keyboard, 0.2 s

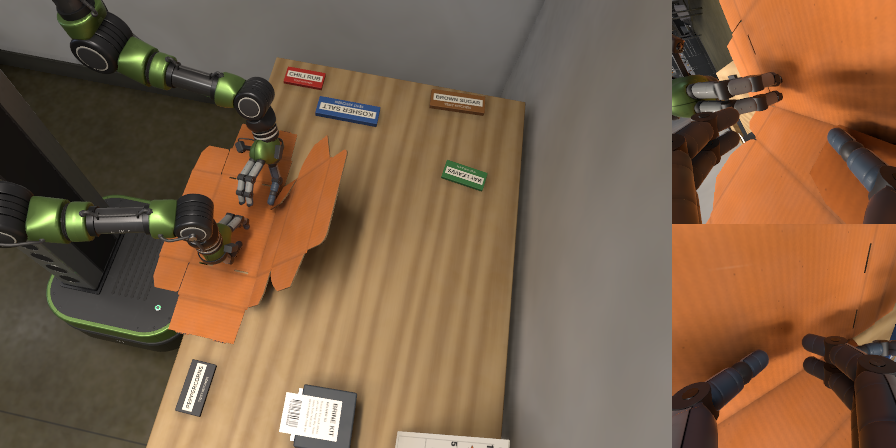R -201 1170 514, 29 80 52, 16 -58 80, 30, tips 0 -22 145, 12 24 147, -12 24 147. L -154 1128 591, -15 53 -83, 50 77 40, 79, tips 0 49 146, 12 -47 146, -12 -48 147. Base. Camera 1200, 2 91 42, 100 -2 0

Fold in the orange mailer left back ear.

R> z36 L> a13 r12 w28 k1
